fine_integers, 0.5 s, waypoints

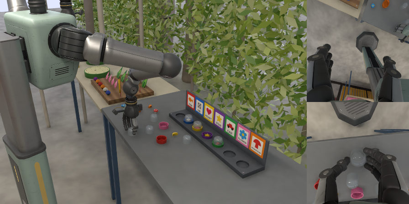R 369 -136 32, 0 4 -100, 29 95 4, 39, tips 0 -28 146, 23 22 147, 0 28 148, -23 23 147. L 299 262 460, -1 -1 -100, 1 -100 1, 126, tips 0 76 145, 23 -74 147, 0 -74 147, -23 -74 147. Base. Camera -397 -1148 780, 61 67 -43, 73 -68 -2
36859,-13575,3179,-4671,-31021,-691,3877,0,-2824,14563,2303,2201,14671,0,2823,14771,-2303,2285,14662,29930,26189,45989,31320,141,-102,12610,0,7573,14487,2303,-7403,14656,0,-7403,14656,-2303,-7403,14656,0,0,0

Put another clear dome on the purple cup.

36994,-13594,4505,-4604,-31031,-622,2291,0,-2035,14330,2303,2019,14553,0,1928,14530,-2303,2109,14544,29945,26215,45978,31324,142,-106,12610,0,7573,14487,2303,-7403,14656,0,-7403,14656,-2303,-7403,14656,-5,17,0
